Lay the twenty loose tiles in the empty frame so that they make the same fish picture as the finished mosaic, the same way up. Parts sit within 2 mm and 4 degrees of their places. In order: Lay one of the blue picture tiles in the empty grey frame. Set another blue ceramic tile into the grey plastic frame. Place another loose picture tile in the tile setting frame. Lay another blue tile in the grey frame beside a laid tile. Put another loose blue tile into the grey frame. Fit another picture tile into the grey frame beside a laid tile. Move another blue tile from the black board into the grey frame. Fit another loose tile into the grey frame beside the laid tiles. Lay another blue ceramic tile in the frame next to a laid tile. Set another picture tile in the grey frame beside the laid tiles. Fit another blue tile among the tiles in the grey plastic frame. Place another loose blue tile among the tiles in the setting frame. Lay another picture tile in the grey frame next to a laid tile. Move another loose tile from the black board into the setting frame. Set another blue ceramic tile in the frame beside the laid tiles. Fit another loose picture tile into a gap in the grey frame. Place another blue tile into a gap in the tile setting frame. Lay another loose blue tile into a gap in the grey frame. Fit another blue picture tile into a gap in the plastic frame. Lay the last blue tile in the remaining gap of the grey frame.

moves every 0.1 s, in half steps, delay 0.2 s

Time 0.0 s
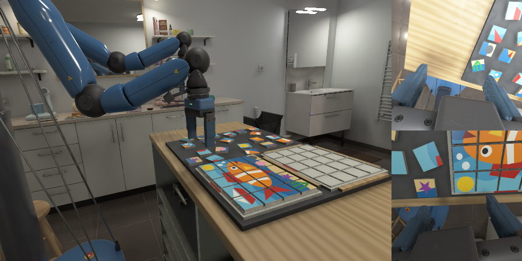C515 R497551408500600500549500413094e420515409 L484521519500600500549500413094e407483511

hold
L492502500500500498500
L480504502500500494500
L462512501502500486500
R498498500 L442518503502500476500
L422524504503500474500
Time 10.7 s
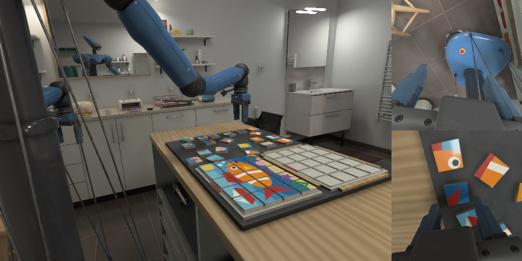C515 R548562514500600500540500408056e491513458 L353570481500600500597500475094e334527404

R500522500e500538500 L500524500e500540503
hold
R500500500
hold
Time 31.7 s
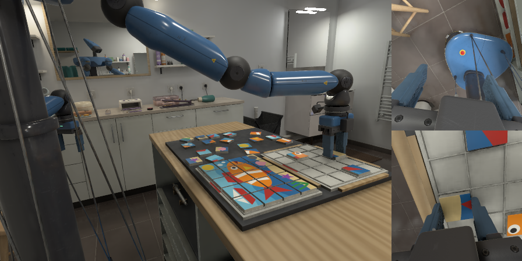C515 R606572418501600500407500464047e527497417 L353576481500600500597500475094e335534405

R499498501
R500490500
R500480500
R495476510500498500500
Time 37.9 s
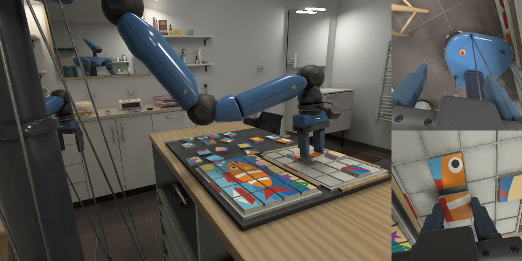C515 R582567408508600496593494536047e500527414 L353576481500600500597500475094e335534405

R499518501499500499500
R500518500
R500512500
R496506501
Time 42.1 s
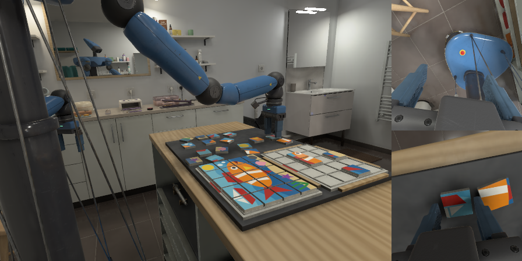C515 R577572481500600500536500407056e506516446 L353576481500600500597500475094e335534405

hold
hold
hold
hold
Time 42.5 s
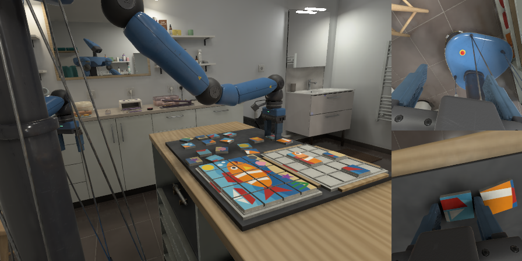C515 R577574481500600500536500407048e506516446 L353576481500600500597500475094e335534405

hold
R500498500
R500488500
R500478497
R501474489
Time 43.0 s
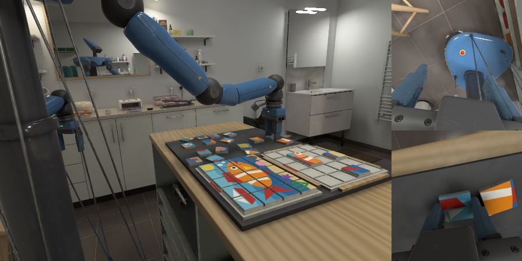C515 R577573481500600500536500407047e506516446 L353576481500600500597500475094e335534405

R501472475
R499476452
R500480429500500497500
R500484405
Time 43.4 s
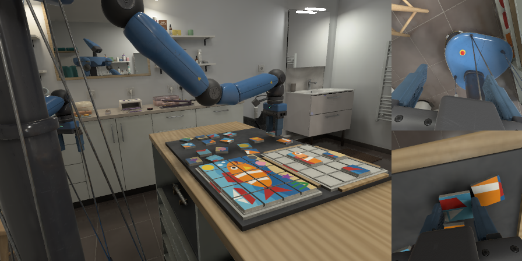C515 R577567476500600500536500407047e505518443 L353576481500600500597500475094e335534405

R502488387499500499500
R501492377497500497500
R501496377
R501498377497500497500
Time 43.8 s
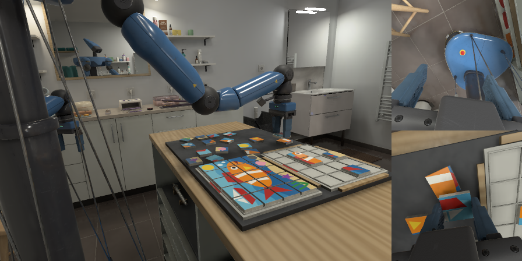C515 R578564452503600500536499407047e502524431 L353576481500600500597500475094e335534405

R501500377497500497500
R501500377497500497500
R501500377497500497500
R501500377497500497500
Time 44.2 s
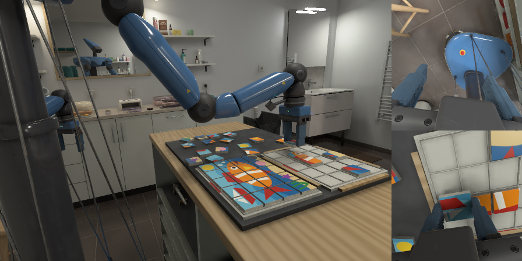C515 R579564425505600498537497407047e499527420 L353576481500600500597500475094e335534405

R501498380497500497500
R501498383497500497500
R502500387497500497500
R501504404
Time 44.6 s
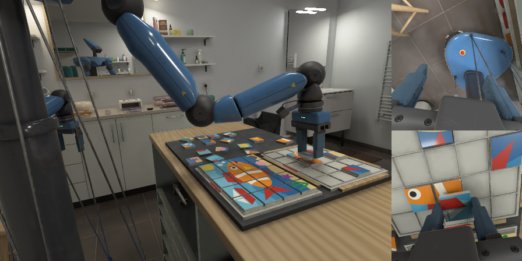C515 R579564398507600497537495407047e499527410 L353576481500600500597500475094e335534405

R499508425499502499500
R501508450
R501506472499500499500
R499504487
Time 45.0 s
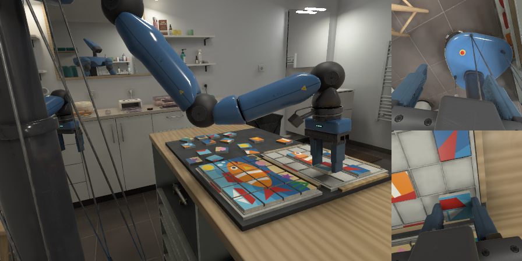C515 R579566380508600497536494407047e500526403 L353576481500600500597500475094e335534405

hold
hold
hold
R500508500
R500518500
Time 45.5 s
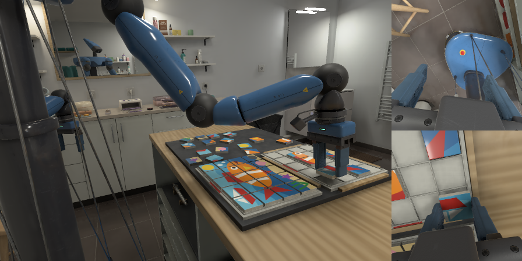C515 R579567379508600496536493407047e499526402 L353576481500600500597500475094e335534405

R499520501500500497500
R499514501
R496506501500500500500
R494504503500500503500
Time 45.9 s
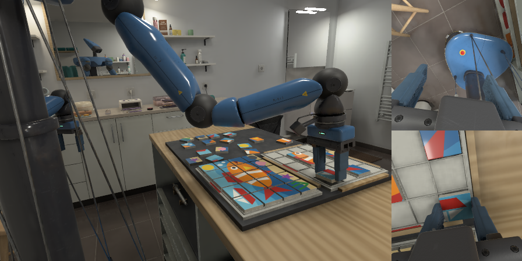C515 R579570379509599496536493407047e498527402 L353576481500600500597500475094e335534405

R497506503504500510500
R500506500508500517510
R500506500506500513509
hold
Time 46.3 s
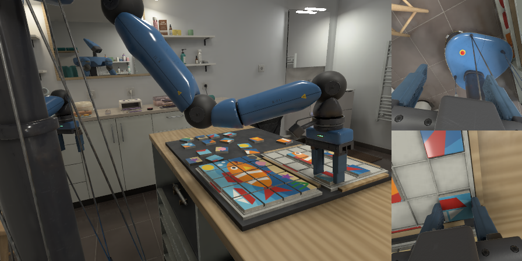C515 R579571379504600498536497407047e502524401 L353576481500600500597500475094e335534405

hold
hold
hold
R500496500
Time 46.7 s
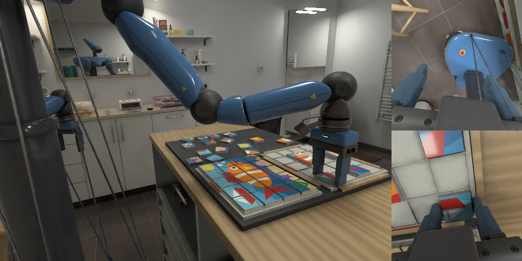C515 R579572379500600500536500407056e502524401 L353576481500600500597500475094e335534405

R500488500
R501480501
R502476511500504500500
R502476526500512500500
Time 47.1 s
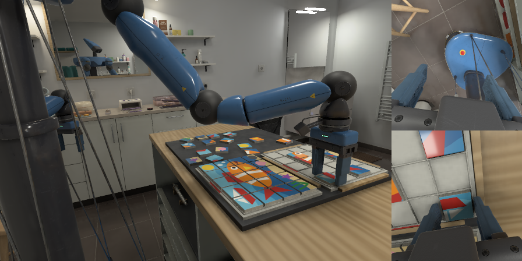C515 R579570379500600500536500407056e503523401 L353576481500600500597500475094e335534405

R502480547500522500500
R505484568500530500500
R509488592500540500500
R508492612501548501500
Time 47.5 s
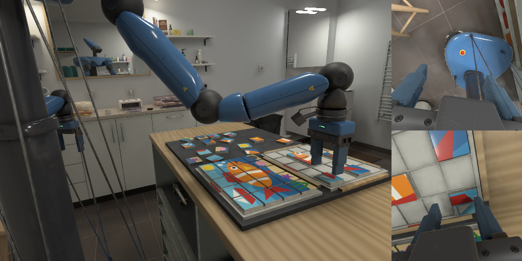C515 R579566387500600500525500403056e503524405 L353576481500600500597500475094e335534405

R509496619501552501500
R509500619500554500500
R509500619500554500500
R509498619501554499500
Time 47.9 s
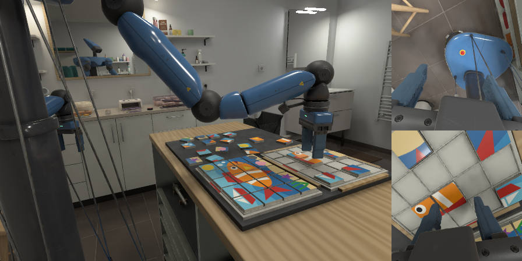C515 R581564411500600500488500401056e503524416 L353576481500600500597500475094e335534405

R509498619501554499500
R509502619501552501500
R510504618501552501500
R509508611501550499500
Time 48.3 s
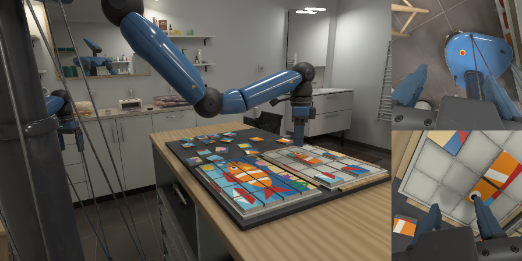C515 R583564438500600499450499414056e506521427 L353576481500600500597500475094e335534405

R506510595501542499500
R504510572501534499500
R504508548501524499500
R503508527500512500500
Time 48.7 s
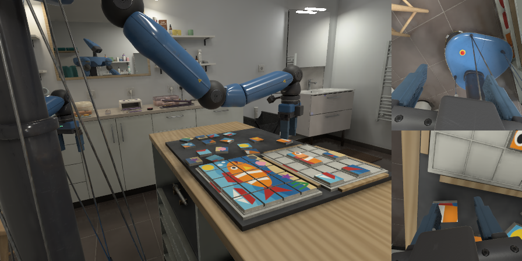C515 R584566461500600500423500436056e509517437 L353576481500600500597500475094e335534405

R501504513500506500500
hold
hold
hold
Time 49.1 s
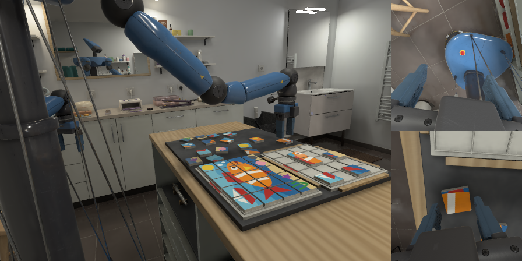C515 R584568466500600500418500443056e510515439 L353576481500600500597500475094e335534405

hold
R500512497
R500522497
R499524499
R499518501
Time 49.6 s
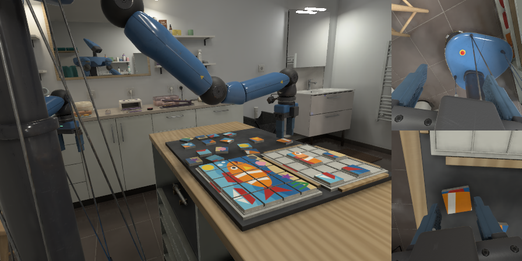C515 R584570466500600500418500443056e509516439 L353576481500600500597500475094e335534405

R499514501
R500508500500500500480
hold
hold
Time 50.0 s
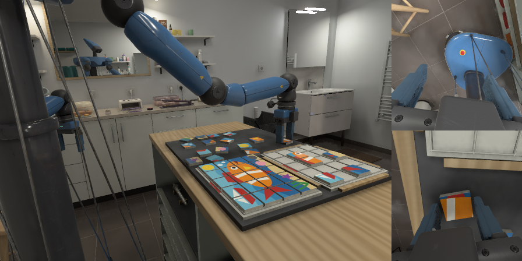C515 R584574466500600500418500443056e509516439 L353576481500600500597500475094e335534405

hold
hold
R499490499
R499478499
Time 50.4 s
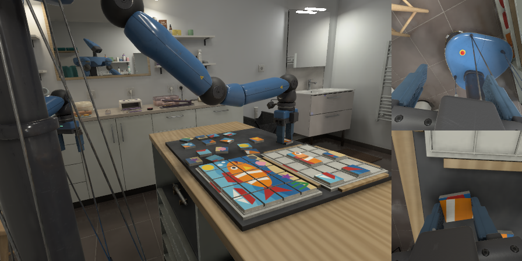C515 R584574466500600500418500443047e509516439 L353576481500600500597500475094e335534405

R502472490500492500500
R504472478500484500500
R508476458499470499500
R510480440499456499500
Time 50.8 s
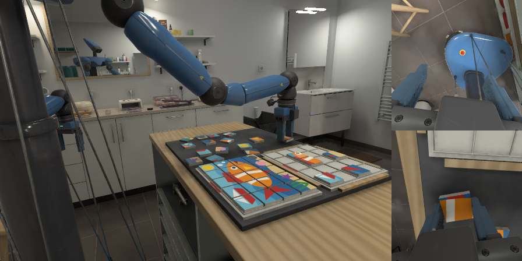C515 R585569465500600500420500440047e509516438 L353576481500600500597500475094e335534405

R514484417497442497500
R517488400496430496500
R518492392494424497500
R518496392494424497500
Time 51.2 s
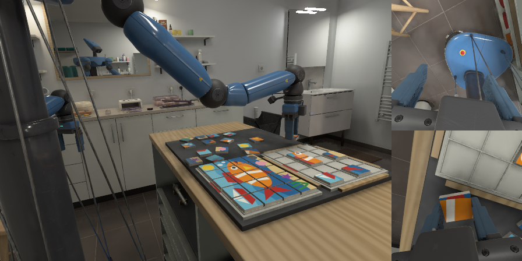C515 R588565450503600499448501415047e509518430 L353576481500600500597500475094e335534405

R519498396493424495500
R519500402492428497500
R515504416493440498500
R511508435496452498500
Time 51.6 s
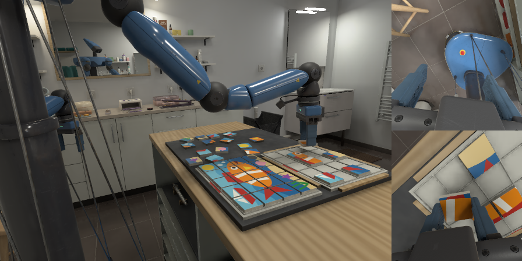C515 R592565426506600497503497400047e510519420 L353576481500600500597500475094e335534405

R508508458496466498500
R504506475496480498500
R501504489
R500502497500498500500
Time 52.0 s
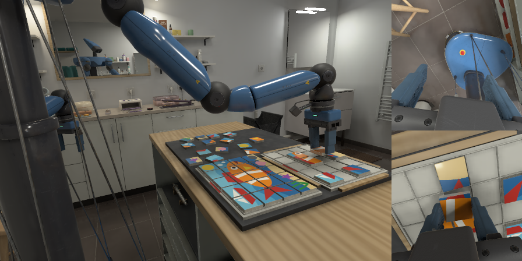C515 R594566413508600496534494406047e510519416 L353576481500600500597500475094e335534405

hold
hold
R500506500
R499514501
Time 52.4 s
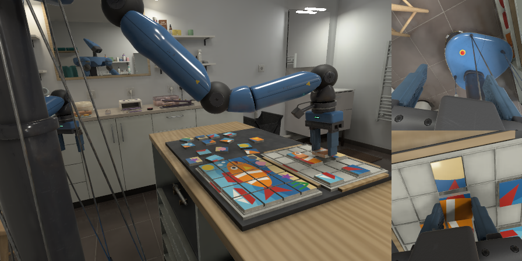C515 R594567412508600496536493407047e510519416 L353576481500600500597500475094e335534405

R499516501
R499514501
R496508501
R494504503
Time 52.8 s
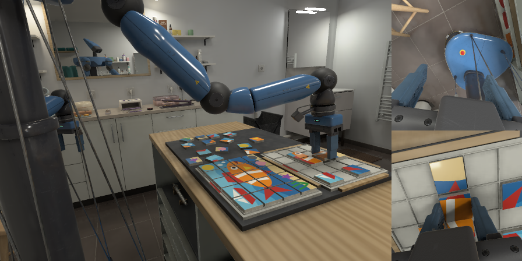C515 R594570413508600496536493407047e510519416 L353576481500600500597500475094e335534405

R496504501504500510500
R500508500508500517510
R500504500506500513509
hold
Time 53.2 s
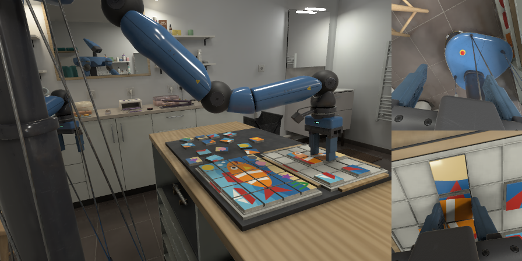C515 R594571413502600499536498407047e513516415 L353576481500600500597500475094e335534405

hold
hold
R499490499
R500480500
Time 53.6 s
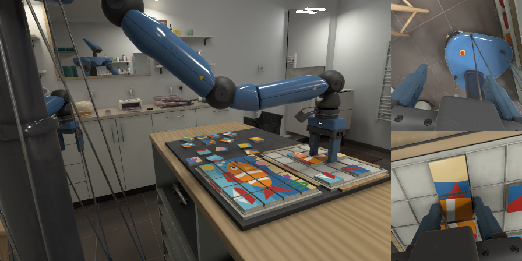C515 R594571413500600500536500407056e514515415 L353576481500600500597500475094e335534405

R501476499
R501476499
R500486500
hold
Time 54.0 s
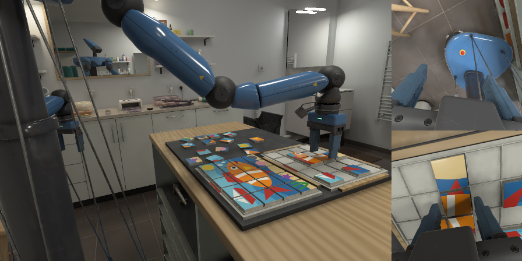C515 R594567413500600500536500407056e514515415 L353576481500600500597500475094e335534405

hold
R500498500
L500498500
R500488500e501488499 L500490500e500490500
R500474500e500472500 L500474500e500474500
R500464500e500462500 L500464500e500464500
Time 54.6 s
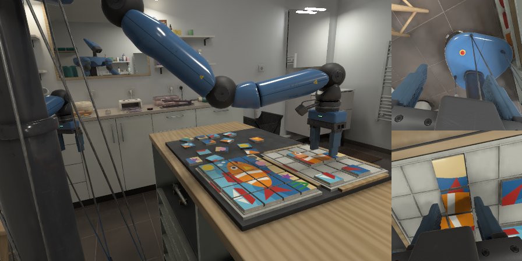C515 R594566413500600500536500407056e514514415 L353576481500600500597500475094e335533405

R499468499e500466500 L500468500e500466500
R499480499e500478500 L500480500e500478500
hold
hold
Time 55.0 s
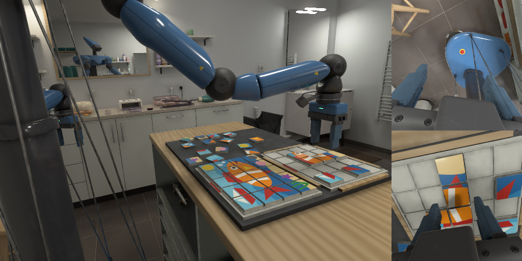C515 R594559413500600500536500407056e514507415 L353569481500600500597500475094e334526405

L500500500
hold
hold
R491498511
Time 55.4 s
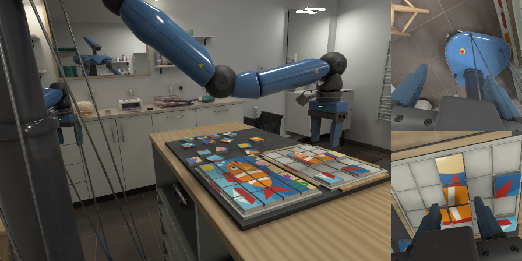C515 R594559413500600500536500407056e514507415 L353569481500600500597500475094e334527405

R481500520
R469504537
R455504552500498500500
R439504572
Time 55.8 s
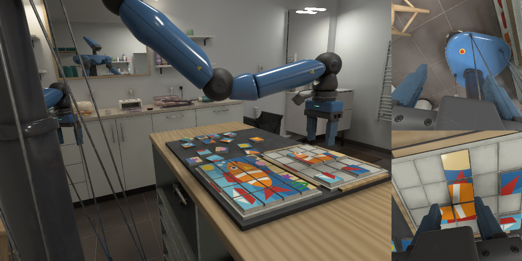C515 R590559417500600500536500407056e510511417 L353569481500600500597500475094e334527405

R427506586
R421506591500498503500
R419506593
R419506593501498499500
